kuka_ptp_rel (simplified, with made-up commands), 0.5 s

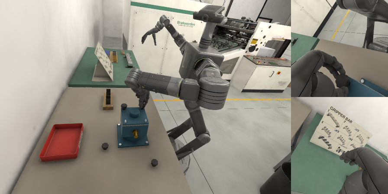R joints 117 91 -79 125 -89 91 -146, 333 -386 365, 0 0 -100, 100 0 0, 96, tips 15 -12 123, 21 106 124, 4 106 125, -13 107 122, -28 104 102. L joints 112 72 -119 102 132 -80 -90, 344 316 183, 0 1 -100, 37 93 1, 22, tips 14 -28 124, 24 -65 125, 6 -65 124, -10 -43 56, -22 -42 51. Torso joints 386. Base. Camera 374 945 641, -5 -84 -54, -99 -2 13

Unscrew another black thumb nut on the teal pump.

R: PTP_REL {A1 -0.04, A2 -0.03, A3 -0.04, A4 -0.07, A5 -0.03, A6 -0.05, A7 -0.04}
L: PTP_REL {A1 1.47, A2 17.11, A3 3.12, A4 18.80, A5 -26.66, A6 22.30, A7 59.48}
L: GRIP(7.9)
L: SET_thumb({thumb_x -0.5, thumb_y 7.2, thumb_z 4.5})
L: SET_index({index_x 1.1, index_y -4.1, index_z 1.9})
L: SET_middle({middle_x 0.0, middle_y -2.7, middle_z 1.4})
